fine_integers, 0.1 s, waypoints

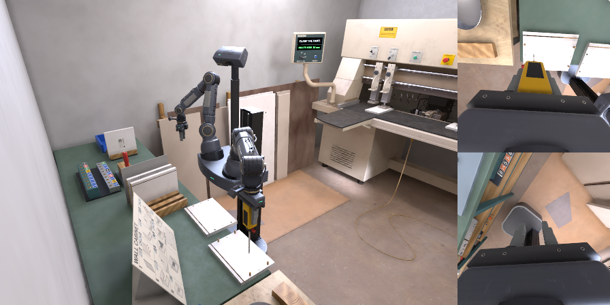R 150 -415 156, 0 0 -100, -71 -71 0, 34. L 369 704 269, 1 0 -100, 0 -100 0, 42. Base. Camera 888 1373 946, -49 -76 -43, -84 54 -1
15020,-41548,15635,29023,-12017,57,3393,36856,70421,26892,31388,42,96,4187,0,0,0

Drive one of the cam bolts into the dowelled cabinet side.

15074,-41659,15587,29041,-12075,-2,3393,36957,70236,27019,31381,22,31,3186,-176,1326,166
